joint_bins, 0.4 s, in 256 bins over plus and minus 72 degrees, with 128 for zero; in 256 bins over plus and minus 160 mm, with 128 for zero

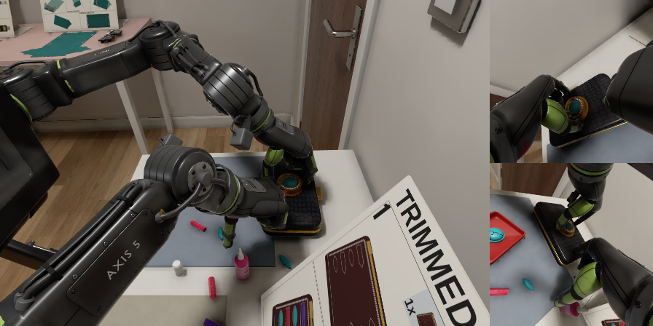R joints 92 21 -83 86 74 -63 28, 561 22 52, 3 1 -100, 77 64 3, 69, tips 15 -12 123, 15 100 125, 6 44 74, -10 40 66, -21 39 59. L joints 101 30 -95 84 66 -75 67, 615 133 58, 0 0 -100, -99 -15 0, 32, tips 16 -14 124, 15 -80 125, 6 -44 70, -10 -40 62, -21 -39 56. Torso joints 231. Base. Camera 604 -295 475, -13 74 -66, 99 13 -5

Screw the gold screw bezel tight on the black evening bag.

128 128 128 128 127 128 128 144 128 128 128 128 128 128 128 128 128 128 128 128 128 128 128 127 100 126 95 130 84 191 86 128 128 128 128 128 128 128 128 129 128 128 129 128 128 129 130 128 128 128
